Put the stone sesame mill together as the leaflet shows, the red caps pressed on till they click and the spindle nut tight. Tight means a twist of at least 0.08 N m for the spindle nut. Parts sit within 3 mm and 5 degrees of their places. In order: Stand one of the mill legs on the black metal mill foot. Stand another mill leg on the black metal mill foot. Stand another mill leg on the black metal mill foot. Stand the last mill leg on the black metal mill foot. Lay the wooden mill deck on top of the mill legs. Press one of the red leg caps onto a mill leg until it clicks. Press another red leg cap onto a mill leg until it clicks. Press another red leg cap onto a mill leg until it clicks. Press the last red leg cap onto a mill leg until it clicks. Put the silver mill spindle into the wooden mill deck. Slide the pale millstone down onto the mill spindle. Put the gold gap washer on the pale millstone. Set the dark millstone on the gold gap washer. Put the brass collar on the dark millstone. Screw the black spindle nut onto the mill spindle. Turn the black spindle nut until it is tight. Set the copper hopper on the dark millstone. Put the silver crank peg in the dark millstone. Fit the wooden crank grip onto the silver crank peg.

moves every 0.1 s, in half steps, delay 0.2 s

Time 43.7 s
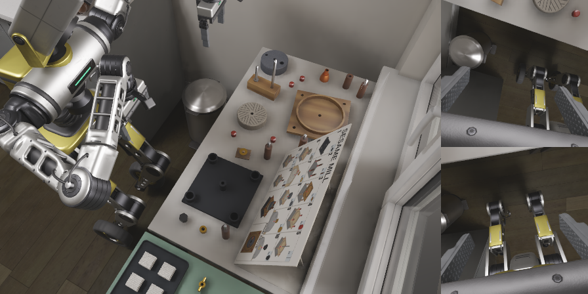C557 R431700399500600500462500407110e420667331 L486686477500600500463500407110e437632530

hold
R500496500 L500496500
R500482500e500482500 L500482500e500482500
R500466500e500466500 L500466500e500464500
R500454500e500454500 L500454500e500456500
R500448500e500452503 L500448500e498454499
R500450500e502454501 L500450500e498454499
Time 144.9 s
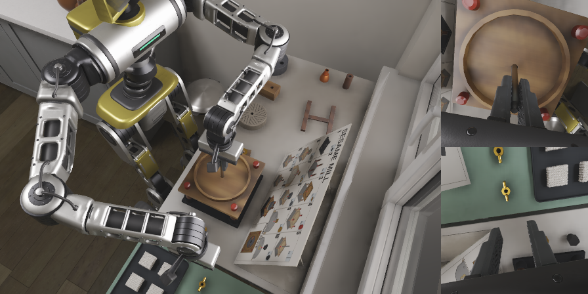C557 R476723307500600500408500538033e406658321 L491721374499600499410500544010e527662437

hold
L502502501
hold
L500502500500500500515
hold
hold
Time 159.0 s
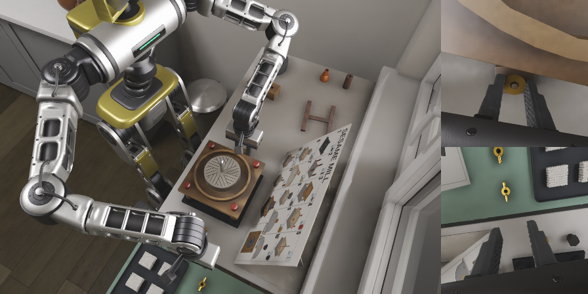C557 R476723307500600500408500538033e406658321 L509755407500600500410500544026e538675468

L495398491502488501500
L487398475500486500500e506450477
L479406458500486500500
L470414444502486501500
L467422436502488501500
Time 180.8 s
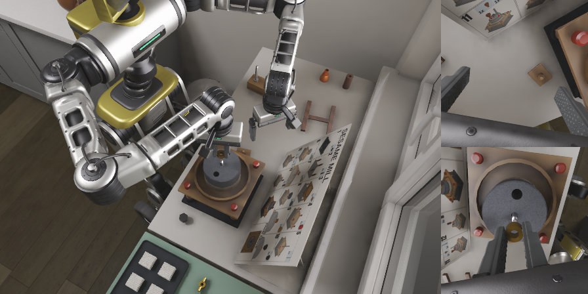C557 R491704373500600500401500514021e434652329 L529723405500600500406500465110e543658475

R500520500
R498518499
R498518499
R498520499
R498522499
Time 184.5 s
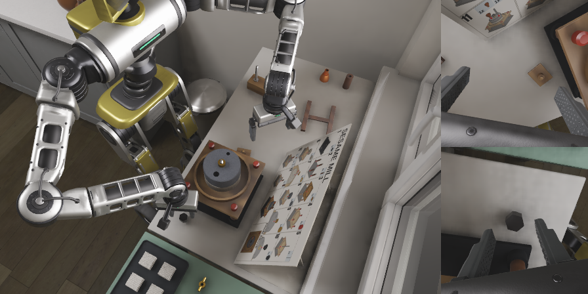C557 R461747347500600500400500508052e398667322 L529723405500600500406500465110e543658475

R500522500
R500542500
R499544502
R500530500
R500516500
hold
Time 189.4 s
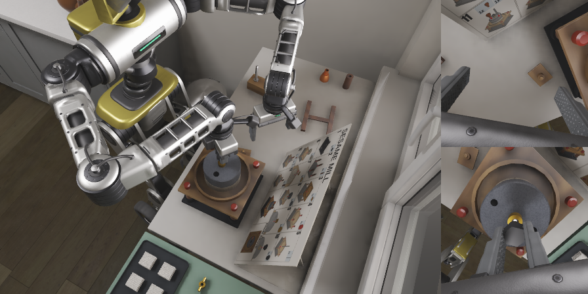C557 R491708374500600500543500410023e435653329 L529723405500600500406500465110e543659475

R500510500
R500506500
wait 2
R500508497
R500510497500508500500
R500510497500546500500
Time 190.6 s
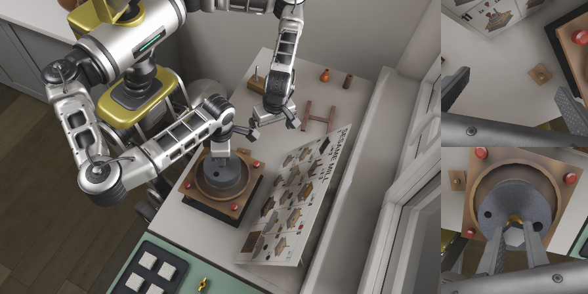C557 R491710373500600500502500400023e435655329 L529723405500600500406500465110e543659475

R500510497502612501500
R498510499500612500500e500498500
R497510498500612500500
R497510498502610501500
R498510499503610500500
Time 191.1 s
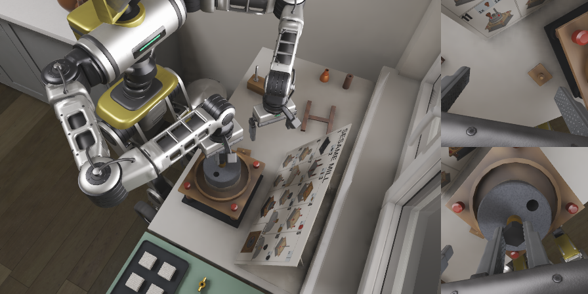C557 R491710373500600499410500457023e435655329 L529723405500600500406500465110e543659475

R498510499502612501500
R498510499500612500500
R498510499500612500500
R498510499502612501500
R498510499502612501500
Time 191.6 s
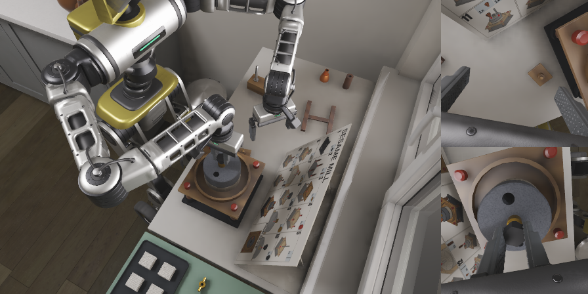C557 R491710373500600500411500546023e434656329 L529723405500600500406500465110e543659475

R498510499500612500500
R498510499500612500500
R498510499500610500500
R498510499500610500500e500500500
R498510499501612498500
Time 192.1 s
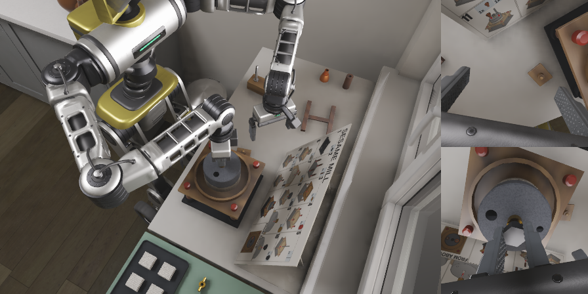C557 R491710373500600499504501600023e434657329 L529723405500600500406500465110e543659475

R498510499501612498500
R500510500502612501500
R500510500502612501500
R500510500500612500500
R498510499500610500500
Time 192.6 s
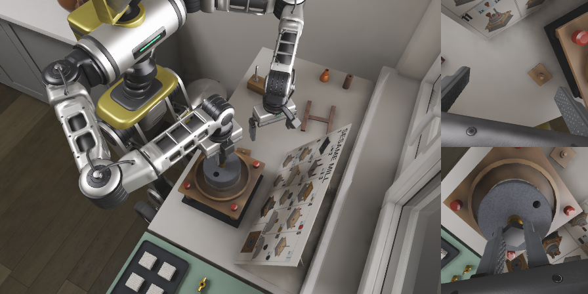C557 R491710373500600500582500557023e434658329 L529723405500600500406500465110e543659475

R500510500503610500500
R500510500503604500500
R498510499500566500500
R498510499500526500500
hold
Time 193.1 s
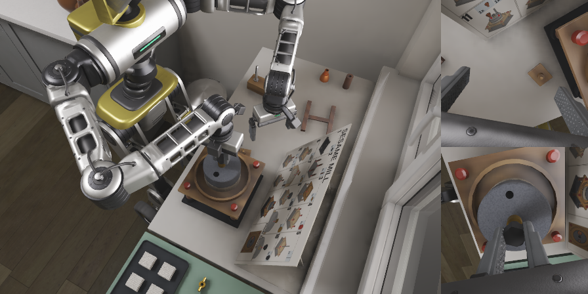C557 R491710373500600500587500451023e434659329 L529723405500600500406500465110e543659475

hold
R500506500
R500502500502500501514
R500500500502500501513
R500500500500500500500
hold
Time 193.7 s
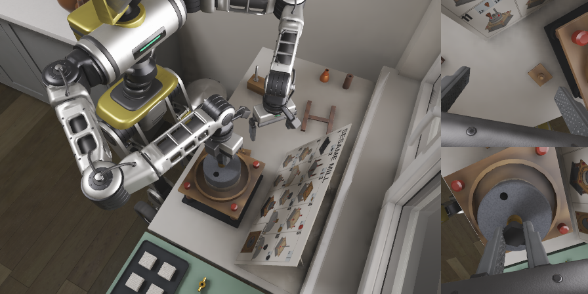C557 R491710373500600500581500442023e434660329 L529723405500600500406500465110e543659475

hold
hold
R498500499500492500500
R500500500500456500500
R500500500500416500500
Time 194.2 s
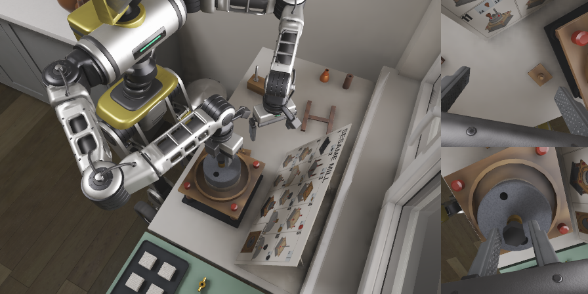C557 R491710373500600500581500442036e434660329 L529723405500600500406500465110e543659475

R500500500500396500500
R498500499500392500500
R500500500500392500500e498492499
R500500500500394500500
R500500500500394500500
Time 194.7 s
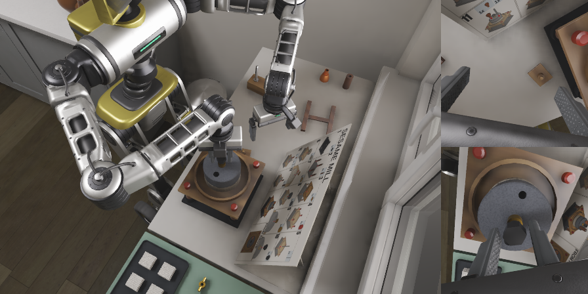C557 R491710373500600500600500501036e434659329 L529723405500600500406500465110e543659475

R500502500500392500500
R500500500500392500500
R500500500500392500500
R500500500500394500500
R498500499500394500500
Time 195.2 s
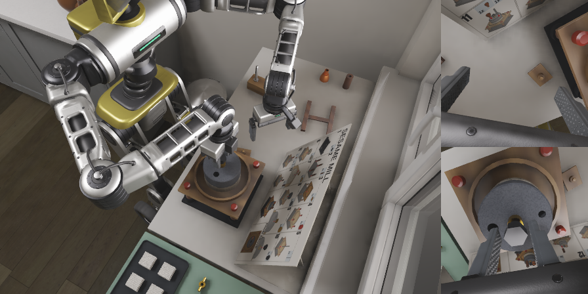C557 R491710373500600500544500590036e434658329 L529724405500600500406500465110e543659475

R498500499500392500500
R500500500500392500500
R500500500500394500500
R500500500500394500500
R500500500500392500500e497492498
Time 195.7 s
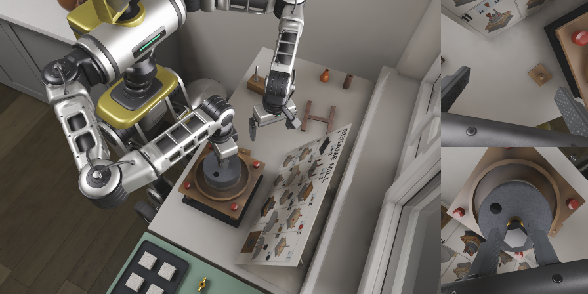C557 R491710373500600500456500590036e434657329 L529723405500600500406500465110e543659475

R501500498500392500500
R501500498500392500500
R500502500500394500500
R500500500500394500500
R502500501500392500500
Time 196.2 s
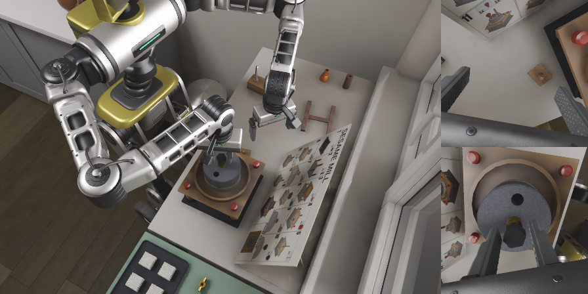C557 R491710373500600500400500501036e434656329 L529723405500600500406500465110e543658475

R502500501500392500500
R500500500500392500500
R500500500500394500500
R500500500500400500500
R500500500500438500500
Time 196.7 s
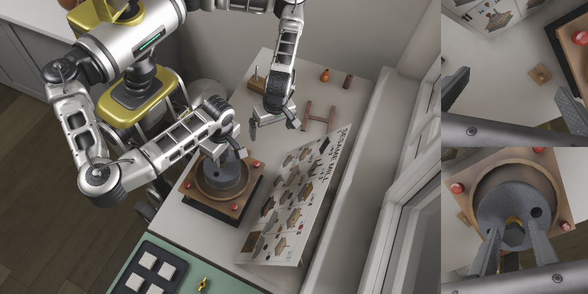C557 R491710373500600500446500416036e434655329 L529723405500600500406500465110e543658475

R500500500499478502500
hold
R500500500500500500464
R500500500
hold
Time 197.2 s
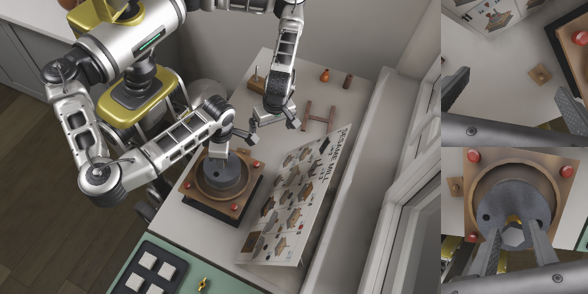C557 R491710373499600500491500400036e434655329 L529723405500600500406500465110e543658475

hold
hold
R500506500
R500510500500508500500
R501510498500544500500
R501510498500584500500
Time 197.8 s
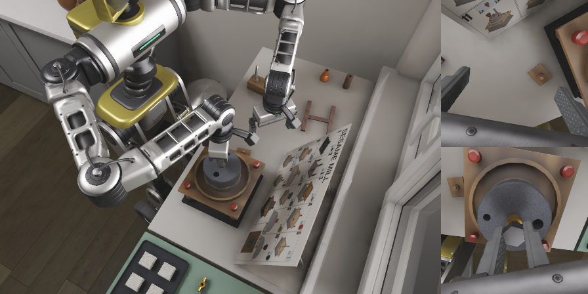C557 R491710373500600500490500401023e434655329 L529723405500600500406500465110e543658475

R500510497500604500500
R498510499500610500500e497500498
R498510499500610500500
R500510497500608500500
R500510497500608500500
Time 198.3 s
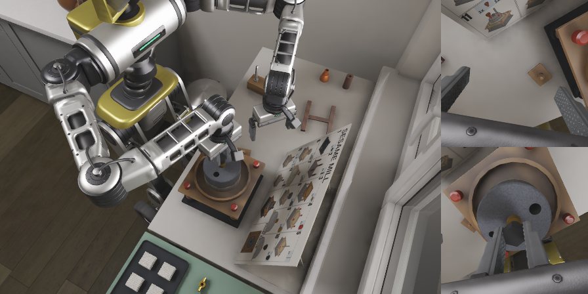C557 R491710373500600500421500439023e434655329 L529724405500600500406500465110e543659475

R498510499500610500500
R498510499500610500500
R498510499500610500500
R498510499500610500500
R498510499500608500500
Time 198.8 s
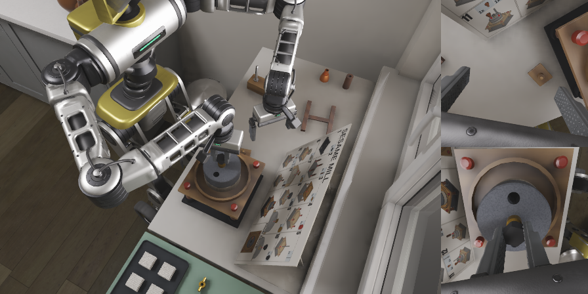C557 R491710373500600500403500525023e434656329 L529723405500600500406500465110e543659475

R498510499500608500500
R498510499500610500500
R498510499500610500500
R498510499500608500500e498502499
R498510499500608500500
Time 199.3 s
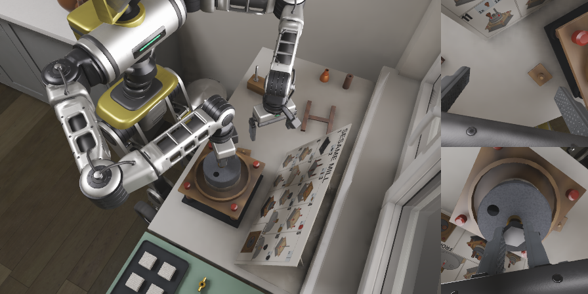C557 R491710373500600500480500598023e434658329 L529723405500600500406500465110e543659475

R498510499500610500500
R500510500500610500500
R500510500500608500500
R500510500500608500500
R500510500500610500500
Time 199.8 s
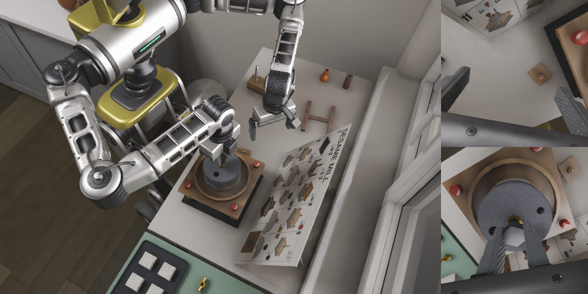C557 R491710373500600500565500576023e434659329 L529723405500600500406500465110e543659475

R500510500500610500500
R500510500500608500500
R500510500500608500500
R500510500500602500500
R500510500500564500500
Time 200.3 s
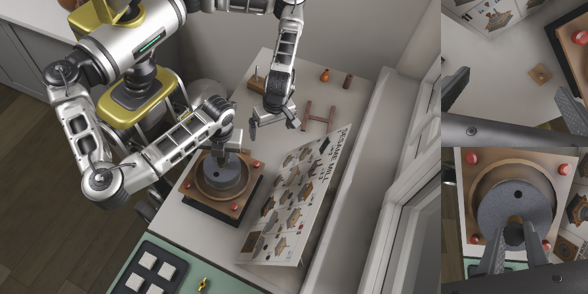C557 R491711373500600500597500477023e434660329 L529723405500600500406500465110e543659475

R500510500500524500500
hold
hold
R500506500
R500502500500500500515
R500500500500500500513
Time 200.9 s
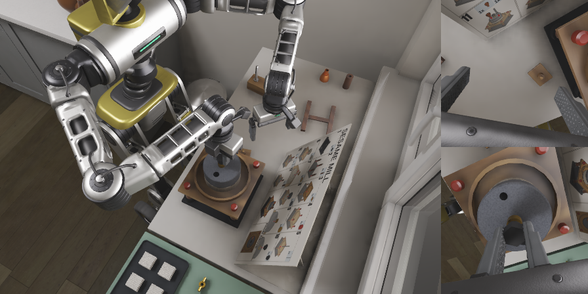C557 R491711373500600500581500442023e434661330 L529723405500600500406500465110e543659475

hold
hold
R500500500500492500500
R500500500500456500500
R500500500500416500500
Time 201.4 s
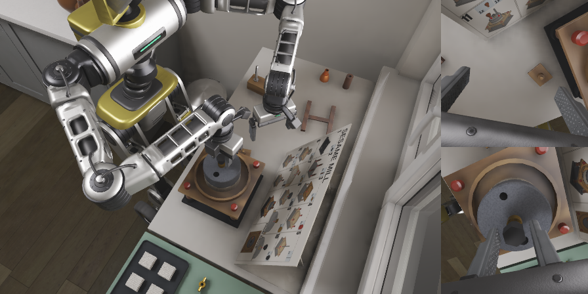C557 R491711373500600500581500441038e434661330 L529723405500600500406500465110e543659475

R499500502500396500500e497490498
R499500502500392500500
R500500500500394500500
R498502499500394500500
R498500499500392500500
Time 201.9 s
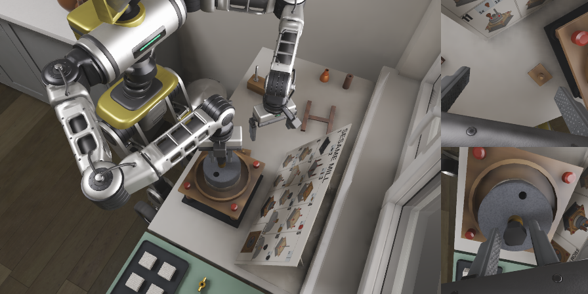C557 R491710373500600500599500510036e434660330 L529723405500600500406500465110e543659475

R500500500500392500500
R500500500500392500500
R501500498500394500500
R501500498500394500500
R500500500500392500500
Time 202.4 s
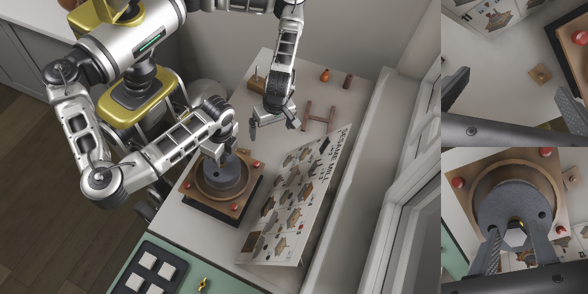C557 R491711373500600500544500590036e434659329 L529723405500600500406500465110e543659475

R500500500500392500500
R500500500500392500500
R500500500500394500500
R500500500500394500500
R500500500500392500500
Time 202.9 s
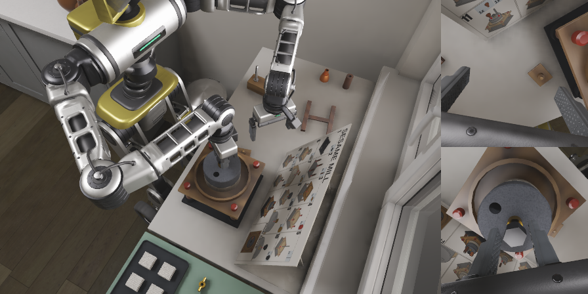C557 R491710373500600499448500585036e434658329 L529723405500600500406500465110e543659475

R500500500500392500500
R501500498502394501500
R501500498502394501500e498492499
R500500500500392500500
R500500500498392499500
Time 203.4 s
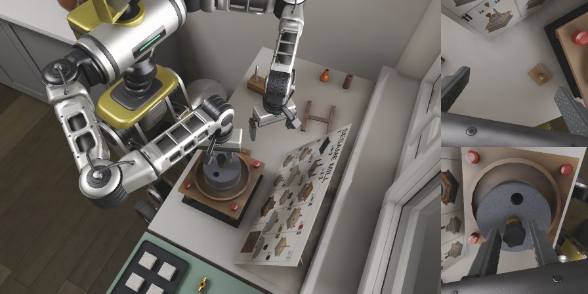C557 R491710373500600500400500502036e434657329 L529723405500600500406500465110e543659475

R500502500500392500500
R500500500500392500500
R500500500500394500500
R502500501500402500500
R502500501500438500500
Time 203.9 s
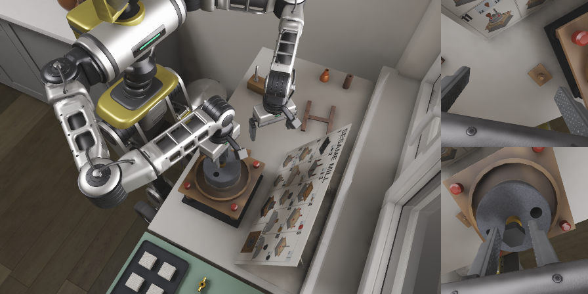C557 R491711373500600500437500422036e434656329 L529724405500600500406500465110e543658475

R500500500500476500500
hold
R500500500500500500464
hold
hold
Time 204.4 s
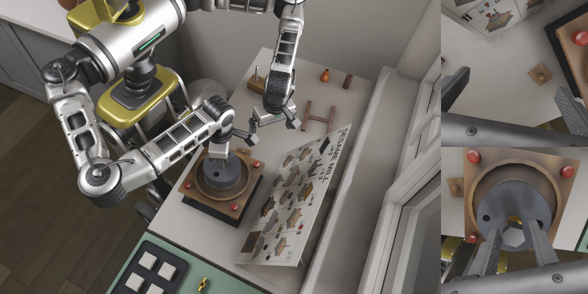C557 R491711373500600500490500400036e434656329 L529723405500600500406500465110e543658475

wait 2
R500506500
R500510500500508500500
R498510499500546500500
R498510499500586500500
R498510499500604500500
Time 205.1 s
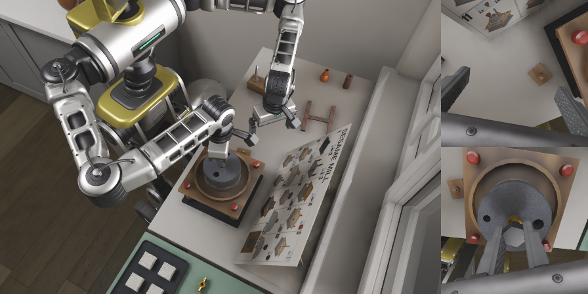C557 R491711373500600500484500401023e434656329 L529723405500600500406500465110e543658475

R498510499500608500500
R498510499502608501500e500504500
R498510499502608501500e497502498
R498510499500610500500
R498510499500610500500
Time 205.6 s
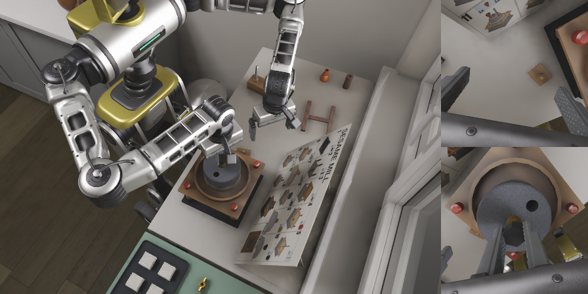C557 R491711373500600500415500448023e434657329 L529724405500600500406500465110e543659475

R498510499500608500500
R498510499500608500500
R498510499500610500500
R498510499500610500500
R500510500500608500500
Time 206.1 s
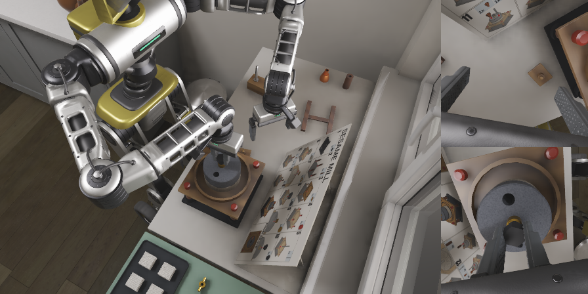C557 R491711373500600500410500544023e434658329 L529723405500600500406500465110e543659475

R500510500500608500500
R500510500500610500500
R498510499500610500500e498502499
R500510500500608500500
R500510500500608500500
